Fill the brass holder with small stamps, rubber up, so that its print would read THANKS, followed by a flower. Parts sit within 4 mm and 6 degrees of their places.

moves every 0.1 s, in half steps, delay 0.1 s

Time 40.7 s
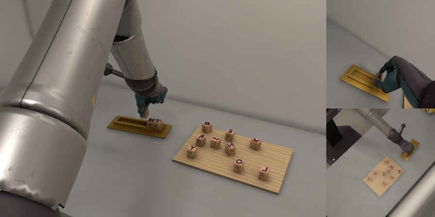C530 R483631473485597520534486593008t515530624i515561625m507545563r490543556l478542550e478522374

hold
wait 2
R500512497498502501500
R499526496
R499536496498502501500
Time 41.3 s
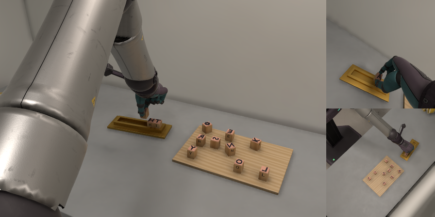C530 R483632473485597519535487593007t515531624i515561625m507545563r490543556l478542550e478523374

R501532494
R500522493
R498512491499502498500
R499508496489502499500
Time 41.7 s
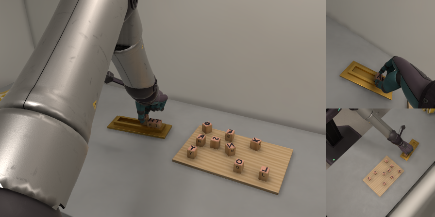C530 R483637472485597519535488593007t515531624i515561625m507545563r490543556l478542550e478526376

R501508502479502496500
R505508506475500497500
R506506505477500500500
R508504501486500505500
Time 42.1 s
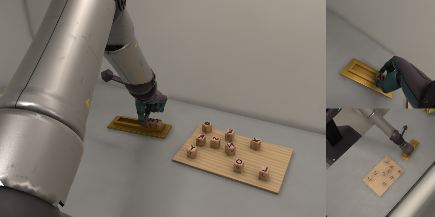C530 R483639473486599507536498593008t515530624i515562625m507545563r490543556l478542550e473529378

R506504498496500511500
hold
hold
hold
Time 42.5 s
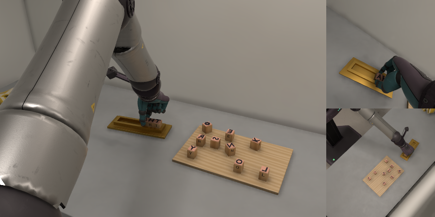C530 R484639473482598505536502593009t515530624i515563625m507545563r490543556l478542550e477530377

hold
Rt501506499i501492498
Rt500502500i500497500
Rt500499500i500501500
Rt500497500i500503500
Rt500495500i500504500
Ri500503500
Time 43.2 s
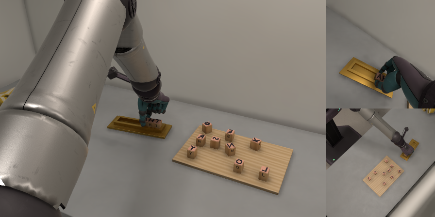C530 R484640473482598505536502593013t515527624i515567626m507545563r490543556l478542550e477530377

R502498499t500498500i500503500m500500501
Rt500499500m500499505r500499502l500499501
Rt500499500m500498507r500498506l501498505
Rm500499507r500498504l501497505
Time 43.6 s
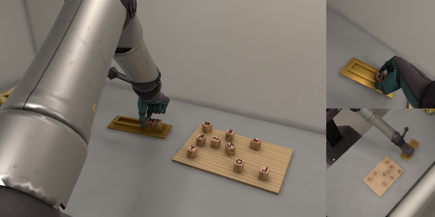C530 R484640473482598505536502593017t515525624i515569626m507544566r490543557l478542551e477530377

Rm500500506r500498507l501498506
Rm500501504l500500503
R500496497m500500502r500499505l500500503
R500494497m499500502r500500502
